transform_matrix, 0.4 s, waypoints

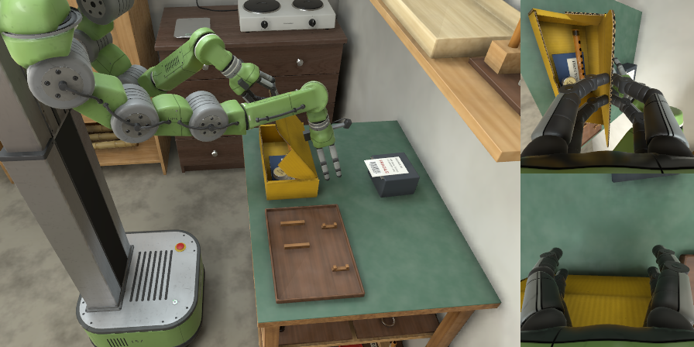R 694 26 70, 28 8 -96, 4 -100 -7, 126, tips 18 -73 147, 18 73 147, -18 74 147, -18 -73 147. L 519 97 242, 70 1 -71, 71 1 70, 0, tips 18 10 145, 18 -3 145, -18 -3 144, -18 10 146. Base. Camera 422 -909 894, 4 73 -68, 100 -6 0
right matrix: 0.959 0.042 0.282 0.694 0.019 -0.996 0.082 0.026 0.284 -0.073 -0.956 0.070; gripper: 0.126; thumb: 0.018 -0.073 0.147; index: 0.018 0.073 0.147; middle: -0.018 0.074 0.147; ring: -0.018 -0.073 0.147
left matrix: -0.011 0.714 0.700 0.519 1.000 0.009 0.007 0.097 -0.002 0.700 -0.715 0.242; gripper: 0.000; thumb: 0.018 0.010 0.145; index: 0.018 -0.003 0.145; middle: -0.018 -0.003 0.144; ring: -0.018 0.010 0.146
base: 0.000 0.000 0.000

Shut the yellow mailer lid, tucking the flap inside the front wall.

right matrix: 0.970 0.038 0.240 0.678 0.020 -0.997 0.078 0.025 0.243 -0.070 -0.968 0.070; middle: -0.018 0.073 0.147
left matrix: -0.013 0.593 0.805 0.513 1.000 0.007 0.012 0.097 0.001 0.805 -0.593 0.236; thumb: 0.018 -0.007 0.136; index: 0.018 0.025 0.127; middle: -0.018 0.022 0.128; ring: -0.018 -0.020 0.128
